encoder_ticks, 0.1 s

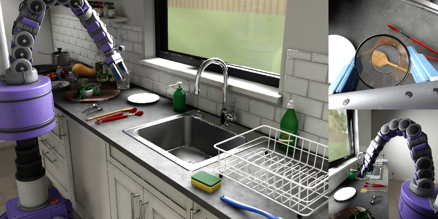R joints 4 8 10 30 -82 11 -76, 534 -160 1124, 32 -35 -88, -75 -67 0, 82. Torso joints 225. Base. Camera -222 -1995 1613, 46 83 -33, 87 -49 -2
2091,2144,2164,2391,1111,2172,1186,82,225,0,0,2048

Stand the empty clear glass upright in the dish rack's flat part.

2104,2144,2170,2389,1103,2174,1177,73,226,0,0,2048
